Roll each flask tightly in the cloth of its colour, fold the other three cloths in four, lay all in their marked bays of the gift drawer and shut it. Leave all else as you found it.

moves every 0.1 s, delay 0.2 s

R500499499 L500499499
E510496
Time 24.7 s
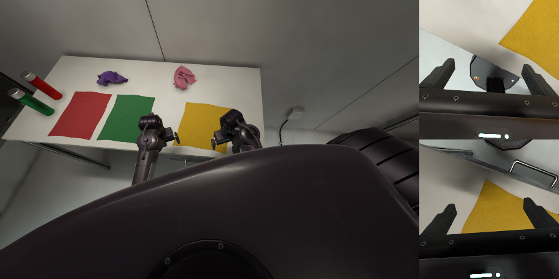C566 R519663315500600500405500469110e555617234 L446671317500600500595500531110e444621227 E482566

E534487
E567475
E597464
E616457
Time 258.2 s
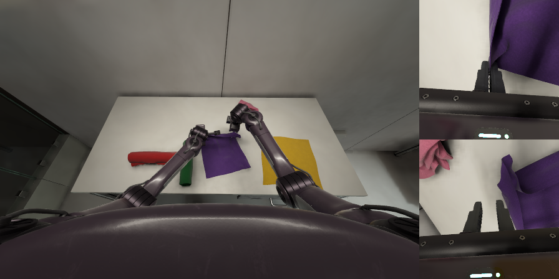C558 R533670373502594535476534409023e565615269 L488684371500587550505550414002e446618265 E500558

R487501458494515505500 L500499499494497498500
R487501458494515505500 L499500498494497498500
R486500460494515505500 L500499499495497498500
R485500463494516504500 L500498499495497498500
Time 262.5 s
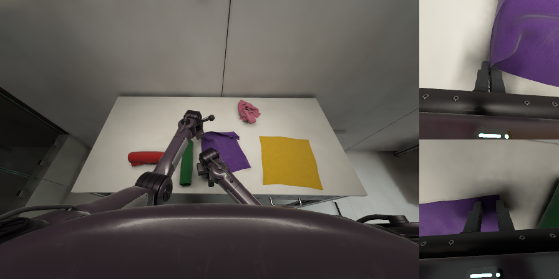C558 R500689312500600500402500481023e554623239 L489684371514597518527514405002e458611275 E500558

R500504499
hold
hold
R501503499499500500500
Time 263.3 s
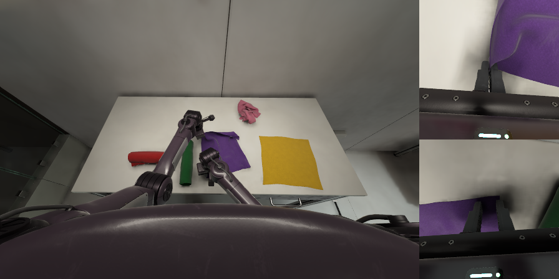C558 R500689312500600500402500481023e553623240 L489684371514597518527514405002e458611275 E500558

hold
R502502499
R503502499500500500493
R503503498
R503503498500500500497
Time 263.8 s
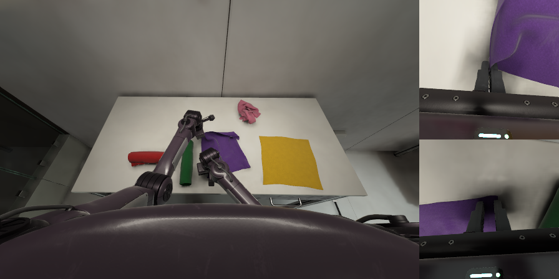C558 R500689312500600500402500481011e553623239 L489684371514597518527514405002e458611275 E500558

hold
R503503498500500500497
R504503499
R504503498
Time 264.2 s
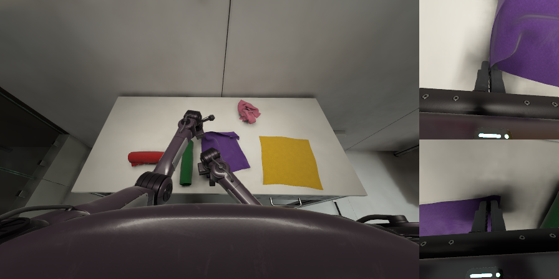C558 R501689312500600500402500481000e554623239 L489683371514597518527514405002e458611275 E500558

R504503498
hold
hold
hold
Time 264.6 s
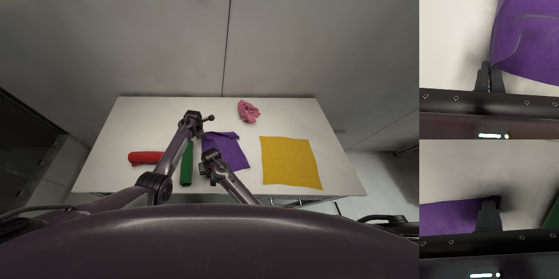C558 R501689313499600500402499481000e554623239 L489684371514597518527514405002e458611275 E500558

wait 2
R501499499
R502498498
R502495498500501499500
R502492497
R502492498
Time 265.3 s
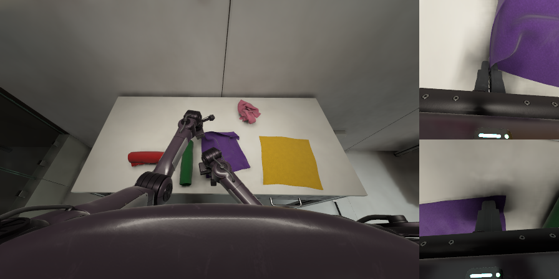C558 R502688312500600500402500482000e554623238 L489683371514597518527514405002e458611275 E500558

R503495498
hold
hold
hold
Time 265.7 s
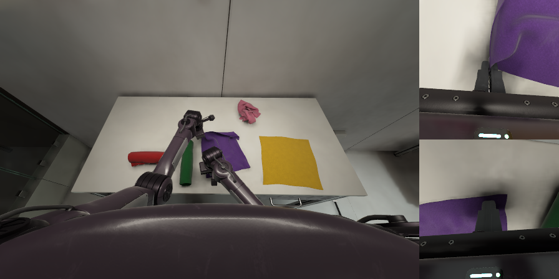C558 R503686312500600500402500482000e555623238 L489684371514597518527514405002e458612275 E500558

R500499499500500500540
hold
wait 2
R500500499
hold
